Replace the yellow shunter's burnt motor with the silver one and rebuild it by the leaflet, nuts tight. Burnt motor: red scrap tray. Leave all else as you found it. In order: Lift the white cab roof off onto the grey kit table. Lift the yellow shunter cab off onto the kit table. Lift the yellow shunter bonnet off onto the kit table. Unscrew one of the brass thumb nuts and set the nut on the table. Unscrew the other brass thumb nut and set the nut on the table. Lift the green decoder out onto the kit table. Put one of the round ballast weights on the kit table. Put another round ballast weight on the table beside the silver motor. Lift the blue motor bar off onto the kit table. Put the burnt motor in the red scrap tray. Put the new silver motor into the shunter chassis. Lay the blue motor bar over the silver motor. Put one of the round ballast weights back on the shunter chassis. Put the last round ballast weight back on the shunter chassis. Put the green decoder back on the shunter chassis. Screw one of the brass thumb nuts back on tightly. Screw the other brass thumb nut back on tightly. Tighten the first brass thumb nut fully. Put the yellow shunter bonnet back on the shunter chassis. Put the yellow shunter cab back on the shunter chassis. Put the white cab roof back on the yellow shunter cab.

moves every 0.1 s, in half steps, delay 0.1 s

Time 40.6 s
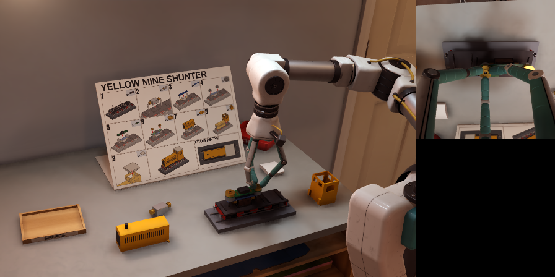C529 R543696546500600500400500508012t500488697i510507698m489505698e626631574

hold
hold
R499496498
R499488498500508500500t500501500i495496498m506498498
R499486498500548500500t500495501i503500500m498502500
R499486498500596500500t500491502i507503502m493505502e510482499
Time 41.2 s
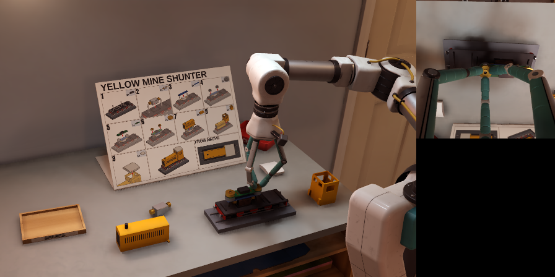C529 R543695546500600500400500506012t500488698i511507698m489506698e626631574

R501490496500636500500t500491502i508504502m491505502e508480498
R501496496500654500500e508480498
R499498498500660500500
R499498498500662500500
R501498497500664500500e508482498
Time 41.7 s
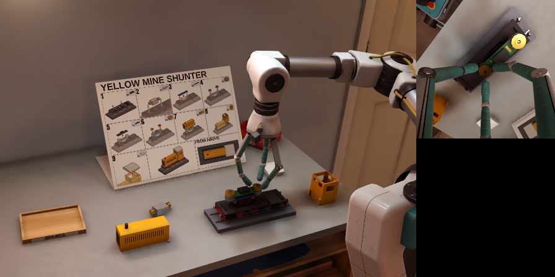C529 R543694546500600500444500583030t500478700i518510700m481511699e627627574

R499498496500664500500
R499498496500664500500
R499498496500662500500
R499498498500662500500e505482496
R499498498500662500500
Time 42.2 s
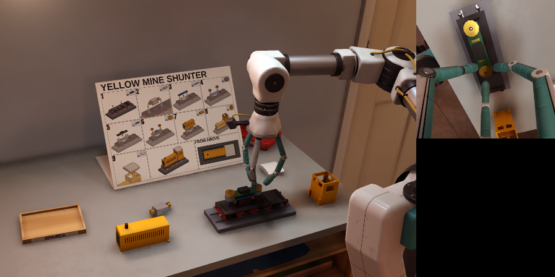C529 R543694545500600500549500587030t500478700i518510700m481511699e627623573

R499498498500664500500e506472494
R501500496500664500500
R499498496500664500500
R501498496502662499500
R499498498502662499500e501472491
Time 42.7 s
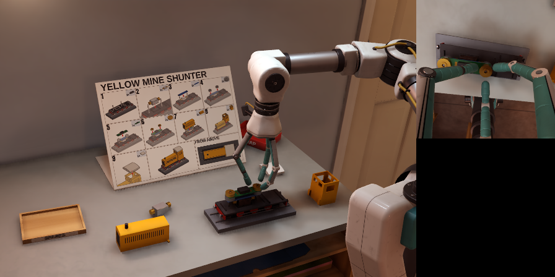C529 R543694545500600500600500495030t500478700i518510700m481511699e628618572

R499498498500662500500
R499498498500664500500
R499498496500664500500
R499498496500664500500e498470488
R499498496500662500500
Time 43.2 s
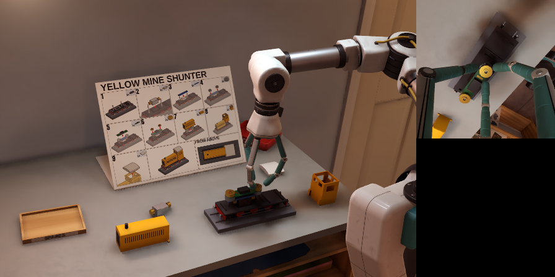C529 R543694546500600500540500408030t500478700i518510700m481511699e628613570

R499498498500662500500
R501498497500662500500e502468487
R501500497500664500500
R499504496500656500500
R499508496500614500500
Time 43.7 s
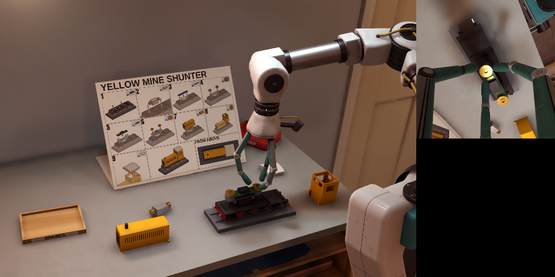C529 R543694546500600500436500424030t500478700i518510700m481511699e628606567

R499510498
R499510498500526500500
R499506498
hold
hold
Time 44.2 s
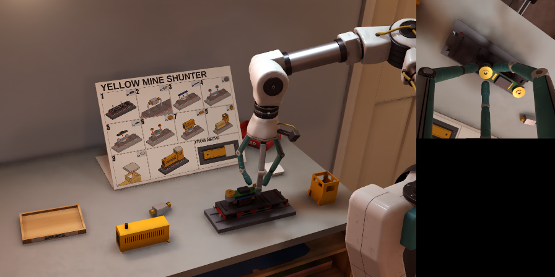C529 R543696546500600500411500454030t500478700i518510700m481511699e627604566

hold
Rt500503500i497499500m502499500
Rt500505500i495498500m504498500
Rt500505500m504498500
Rt500505500i495497500m504498500
Rt500501500i500499500m504498500
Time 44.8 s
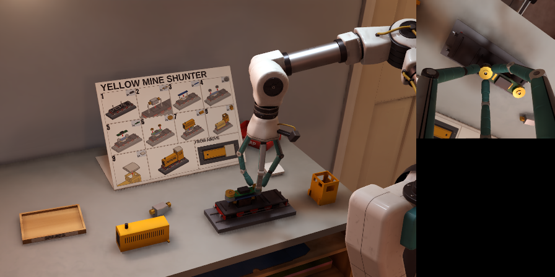C529 R543696546500600500411500454022t500483700i515509700m485509700e627604566

Rm501500500
Rt500505498i493496497m505497498
Rt500510496i487493495m509494496
R499500496500492500500t500510497
R499500496500454500500t500508498e506510506
R499498496500410500500m509495497
R499498498500374500500i490493497
R499498498500358500500
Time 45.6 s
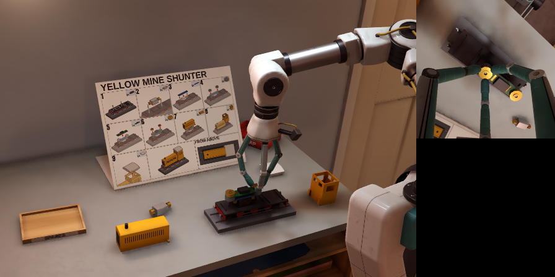C529 R543696545500600500421500438020t500484699i513509699m486507699e627605567

R499500498500352500500e502534514
R499500498500350500500
R499500496500348500500t500509498i490491496m511496497
R499500496500348500500t500510497i489490495m513496496
R499500496500348500500t500511496i488489494m514495495
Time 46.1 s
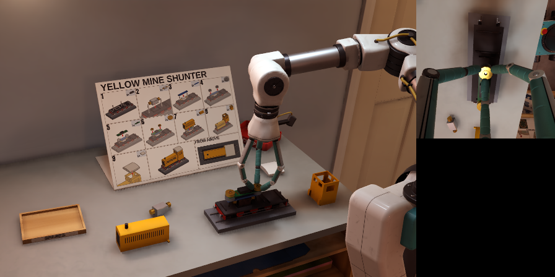C529 R543696546500600500508500400019t500484699i513509700m486507699e628611570

R499500498500350500500i487489494m514494495e503526510
R499498498500350500500
R499500498500350500500i486490495
R499500498501348502500t500510497i487490495
R499504498501348502500t500503500i493496498m505497499
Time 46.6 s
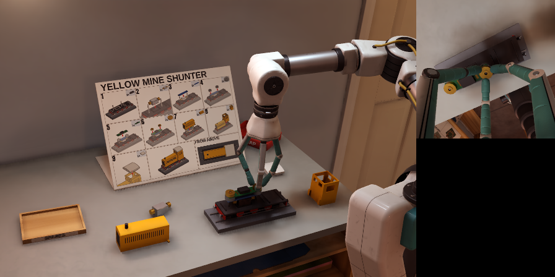C529 R543696545500600499590500456012t500489697i512507698m489506698e627616571

R499504498501348502500i492496498m507496498e502528508
R499504498502348499500t500505499i490494497m508495497
R499504498502348499500t500506498i489493496m510494496
R499506498500350500500
R499506498500350500500e502522506
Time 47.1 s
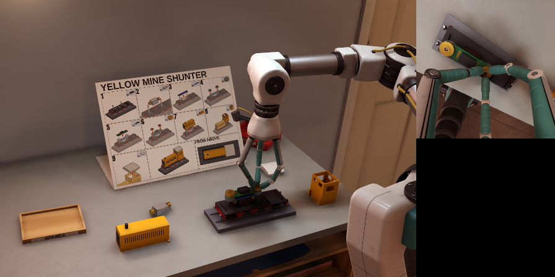C529 R543695545500600500584500554012t500489698i511507698m489506698e627621573

R499506498500350500500
R499504498500348500500
R499504498500348500500
R499504498500348500500
R499506498500350500500e501520504
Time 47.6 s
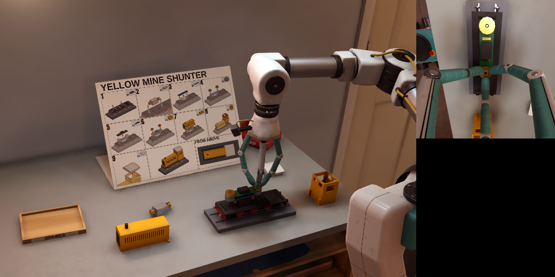C529 R543695545500600500497500600012t500489698i511507698m489506698e627625574

R499506498500350500500
R499504498502350499500
R499506498500348500500
R499506498500356500500
R499506498500394500500
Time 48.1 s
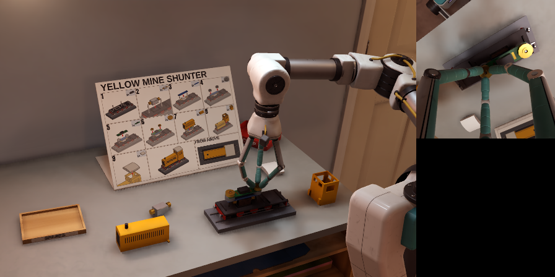C529 R543695545500600500413500549012t500489698i511506698m489506698e627629574

R499506498502438499500
Re500502500
hold
hold
hold
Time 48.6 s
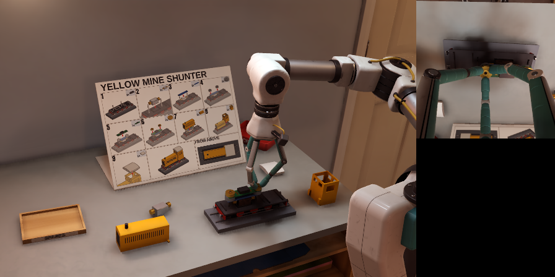C529 R543695545500600500400500504012t500489698i511506698m489506698e626630574

R499496498t500505498i490494496m509495496
R499490498500510500500t500499500i497498499m503499499
R499488498500550500500t500492502i504503501m495503501
R499488498500598500500t500490502i507505501m493505502e506484498
R501492496500638500500i508505501m492505502e508480498
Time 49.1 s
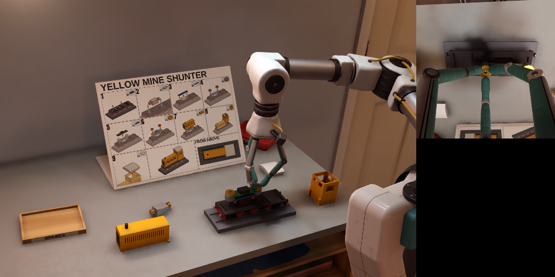C529 R543695546500600500401500516017t500484699i513507699m487507698e626630574

R499496496500656500500i505502501e508480498
R499496496500660500500i501501500
R499498496500662500500
R499498496500662500500e503484497
R499498498500664500500
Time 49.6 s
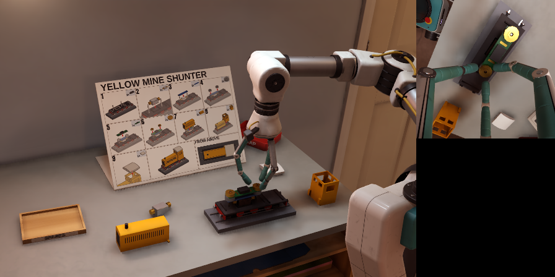C529 R543694545500600500464500593030t500478700i518511699m481511700e627626574

R501498497500664500500e507478496
R501498497500664500500
R499498496500662500500
R499498496500662500500e503478495
R499500496500662500500
